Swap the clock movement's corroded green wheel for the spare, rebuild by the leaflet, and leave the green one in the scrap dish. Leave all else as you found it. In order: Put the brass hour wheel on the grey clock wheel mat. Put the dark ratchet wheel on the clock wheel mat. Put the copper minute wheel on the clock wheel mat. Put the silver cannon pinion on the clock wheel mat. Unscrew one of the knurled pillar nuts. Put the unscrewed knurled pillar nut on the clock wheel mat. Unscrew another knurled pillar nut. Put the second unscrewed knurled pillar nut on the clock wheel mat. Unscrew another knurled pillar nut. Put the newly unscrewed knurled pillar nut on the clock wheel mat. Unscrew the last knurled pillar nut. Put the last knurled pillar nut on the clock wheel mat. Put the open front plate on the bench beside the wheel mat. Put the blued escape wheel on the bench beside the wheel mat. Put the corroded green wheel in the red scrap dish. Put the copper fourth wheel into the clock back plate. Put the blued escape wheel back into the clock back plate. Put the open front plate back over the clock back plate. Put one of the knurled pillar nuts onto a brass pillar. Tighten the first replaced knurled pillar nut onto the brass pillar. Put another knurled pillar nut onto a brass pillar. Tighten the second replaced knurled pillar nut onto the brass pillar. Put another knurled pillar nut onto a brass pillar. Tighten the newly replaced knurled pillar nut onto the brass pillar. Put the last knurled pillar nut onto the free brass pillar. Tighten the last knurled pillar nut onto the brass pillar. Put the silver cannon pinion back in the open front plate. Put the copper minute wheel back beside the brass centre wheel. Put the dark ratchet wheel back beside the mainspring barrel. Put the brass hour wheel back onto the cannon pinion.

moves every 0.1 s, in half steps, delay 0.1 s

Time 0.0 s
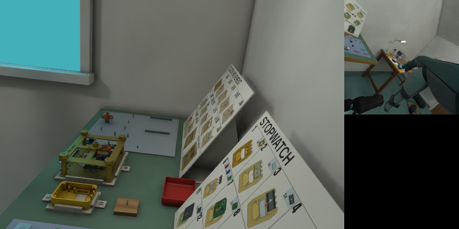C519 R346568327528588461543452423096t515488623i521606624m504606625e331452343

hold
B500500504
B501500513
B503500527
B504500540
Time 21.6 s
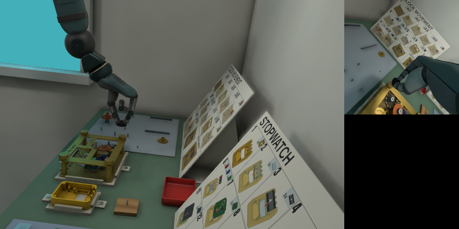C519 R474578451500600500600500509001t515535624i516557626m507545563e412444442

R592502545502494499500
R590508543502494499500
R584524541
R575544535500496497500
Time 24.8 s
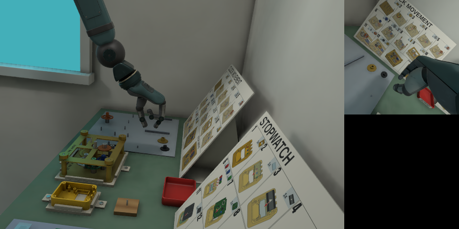C519 R490581455503599512600498494007t515531624i515562625m506543574e417453442

R428500441516532498500i500501500
R428502441516532498500t500501500
R430502440516532498500
R437504447513528498500
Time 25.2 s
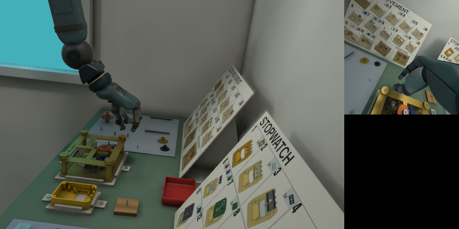C519 R476581444508597521596498473007t515531624i516563625m506543575e414447435

R447510457510524497500
R466516473507516500500
R485518486503508500500
R495512494
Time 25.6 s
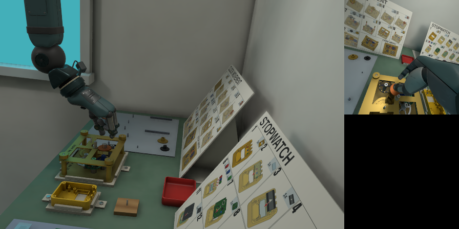C519 R463583434515595529589500454007t515531624i516563625m506543575e414447430

hold
R499502498500500500500
hold
hold
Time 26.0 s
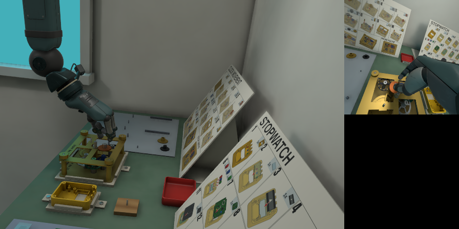C519 R463584433516594529588500453007t515531624i516563625m506543575e415448429

hold
R500498500
hold
hold
hold
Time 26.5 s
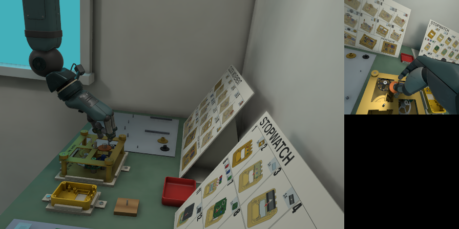C519 R463584433516594529588500453007t515531624i516563625m506543575e415448429

R500512500
R500524500
R500524500
R500518500
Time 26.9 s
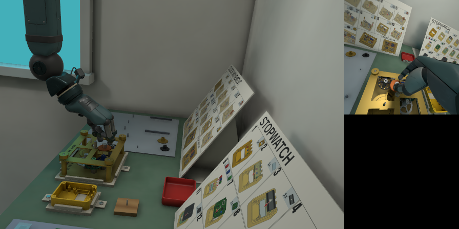C519 R463587433515594529588500453007t515531624i516563625m506543575e416451429

R500510500
hold
Rt500499500
Rt500504500i500497500
hold
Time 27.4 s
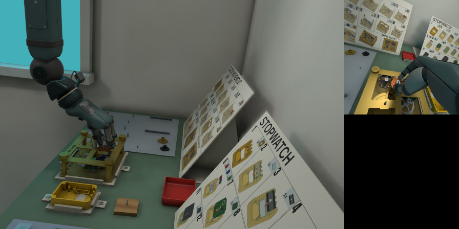C519 R463589433516594529588500453007t516531624i516563625m506543575e417453429

hold
Ri500497500
Rt499499500i500497501
Ri500497501
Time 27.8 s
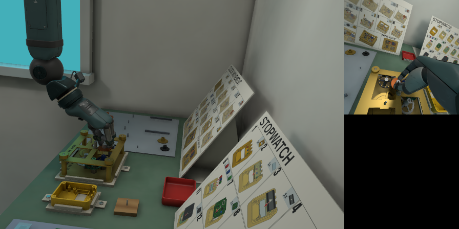C519 R462589433516594529588500453002t516534625i516559625m506543575e417453429

Ri500495500
Ri501493500
Rt500503499i501497499
Rt500506498i501496498m500500497
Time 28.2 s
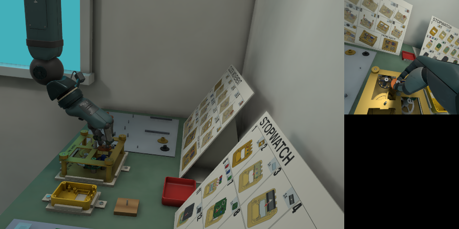C519 R463589433516594529588500453002t515533625i516555626m506543575e417453429

hold
Rt500506499i500495499m500500497
Rm500500497
Rt500504499m500500497
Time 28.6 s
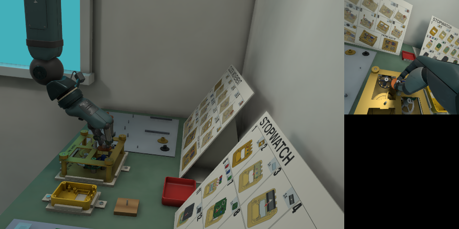C519 R463589433516594529588500453000t515534624i516556626m506543572e417453429

hold
hold
R500490500
R500480500
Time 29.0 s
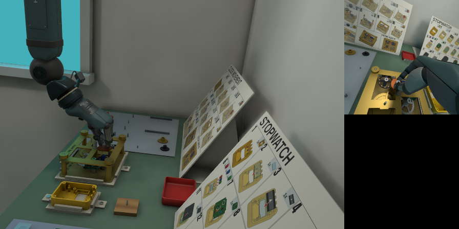C519 R463589433516594529588500453000t515534624i516555626m506543569e417453429

R499476498
R500472503
R510464517500496500500
R521460536500492500500
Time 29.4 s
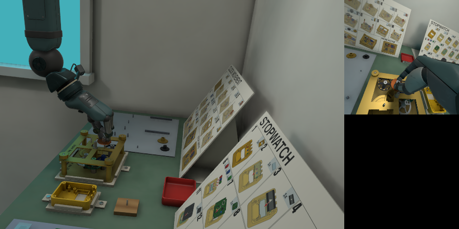C519 R463583433516594529588500453000t515534624i516555626m506543569e415448429

R534470564500486500500
R544484589500480500500
R551494599500478500500
R554498602500480500500t501506499i501494498m500501499
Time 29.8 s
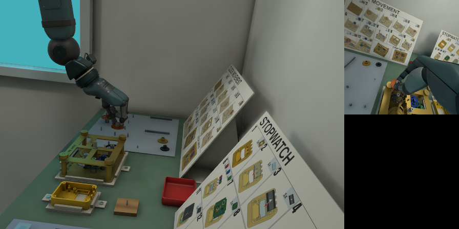C519 R471578448512594531593500464000t515534624i516555626m506543569e412444437

R552500603500480500500t501507499m500501498
R551504601500482500500i501493497m500500498
R550518600502484499500t501508498i501492497m500500497
R544536592502486499500t501509497m500500497
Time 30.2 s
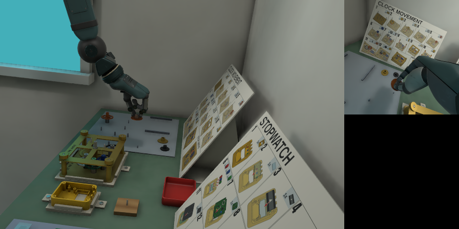C519 R482579470507595532598500478000t515534625i516555626m506544567e414449448

R530564562500490500500
R515588531500494500500m500501498
R505584511m500501498
R501566502
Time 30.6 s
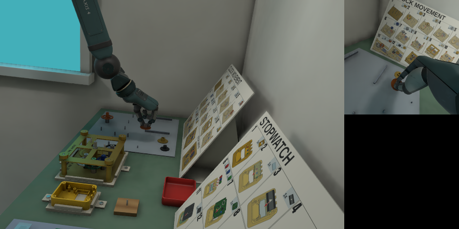C519 R487594482504595532599501485000t515535624i516555626m506545564e419463456

R499542498
R498524497t501506499i501493498
R499512498t500502499i500498499
R499504498t500499500i500501500
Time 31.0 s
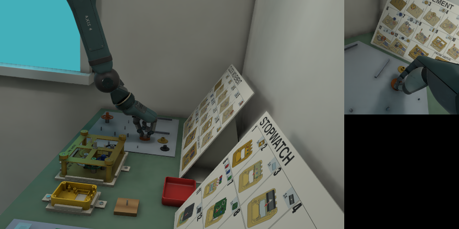C519 R487602482505594532599500485001t515534625i516555626m506545563e421473457

Rt500497500i500503500
Rt500495500i499505500
Rt500495500i499508499m500498504
Rt500499500i499506500m500499504
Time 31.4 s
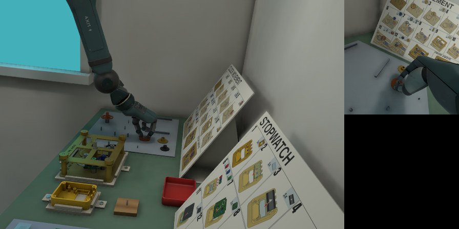C519 R487602482505594532599500485006t515531624i516559626m506545563e421473457

Ri500503500m500499507
Rm500500503
Rm500500502
Rm500500502
hold
Rm500500502
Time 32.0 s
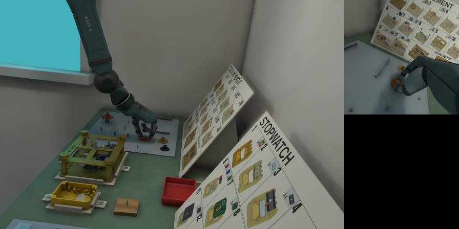C519 R487602482505594532599500485008t515530625i516563626m506544570e421473457

R500498500m500500502
R500488500m500500502
R500474500m500500502
R498450497m500500502
R492430486497498500500t500501500i500499500
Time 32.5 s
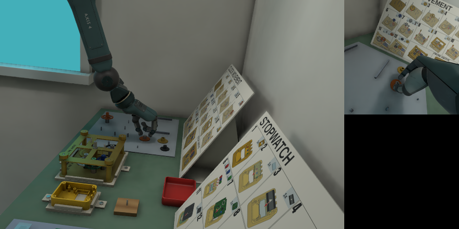C519 R487599482505594533599500485008t515530625i516563626m506543573e420471456

R477426465492496499500
R461436442489494498500
R451456425484494499500
R445474417482494498500
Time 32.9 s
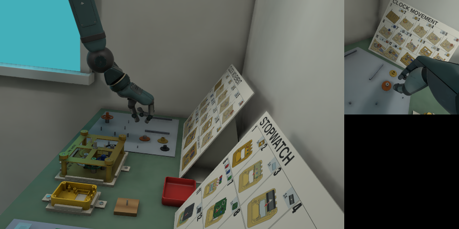C519 R483585474506596528599498487007t515531624i516562626m506543574e416455452

R444488412482494498500
R443496411482494498500
R442498409481496501500
R443500411481498501500
